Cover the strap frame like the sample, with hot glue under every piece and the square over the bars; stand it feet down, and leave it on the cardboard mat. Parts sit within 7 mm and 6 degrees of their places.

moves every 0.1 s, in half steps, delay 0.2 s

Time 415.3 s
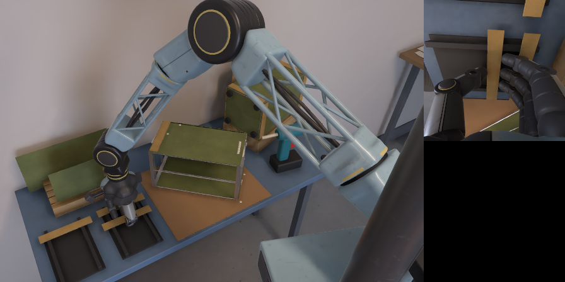C541 R439738436500600500447500585023t500475676i530522678m500521678r470521678e509578421

hold
R499500498t500508498
hold
hold
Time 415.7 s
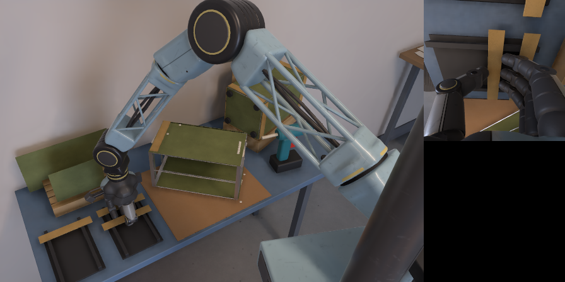C541 R439738436500600500447500585021t500477676i530521678m500522678r470521678e509578421

R500496500
R500478500e513488505
R504458500503500501500e520468495
R521442502519494503500e512434459
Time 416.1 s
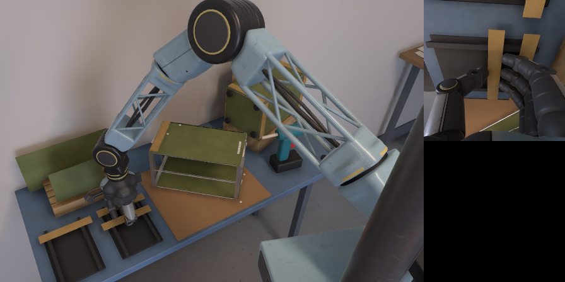C541 R439737436500600500447500585021t500477676i530521678m500522678r470521678e510577421

R542430501536488501500e503406420
R571420503541478493500e506398401
R596412509534472483500
R609396517523468472500
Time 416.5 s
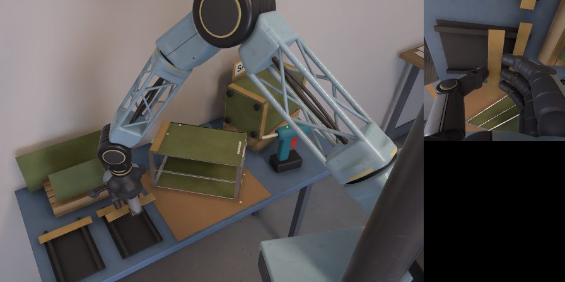C541 R448722437500598520440484578021t500477676i530521678m500522678r470521678e513560407

R611378522512464464500
R609376532502462462500
R603382539492464464500
R597406550487468471500
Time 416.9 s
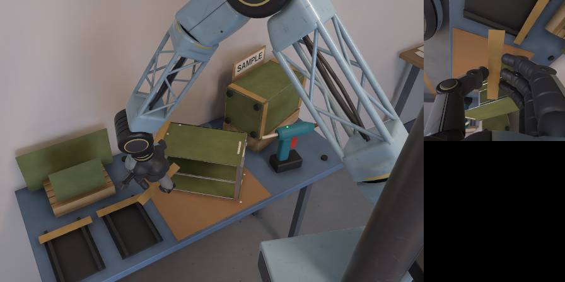C541 R468701441511594532421489560021t500477676i530521678m500521678r470521678e523545398

R597434559482472480500
R596456566480474485500
R598478570479478492500e564484520
R597500573478482501500e544488511
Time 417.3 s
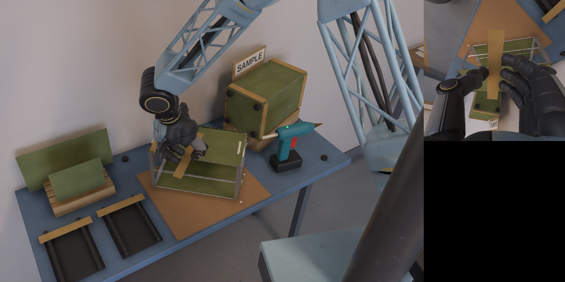C541 R492682454521594526408510537021t500477676i530521678m500521678r470521678e548532401

R594516572479484507500e535494515
R587526566482486515500e537502523
R580534560482488519500e540508535
R563534546486490522500e547512540
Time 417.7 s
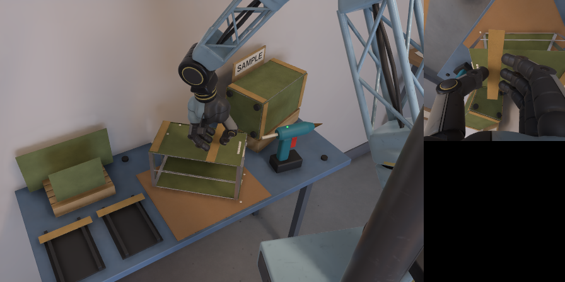C541 R511685469514598514403510524021t500477676i530521678m500521678r470521678e557531405

R542530534489494525500e554510541
R530526524490496526500e561512543
R526520519492496526500e565514541
R517514512495498518500e545510526
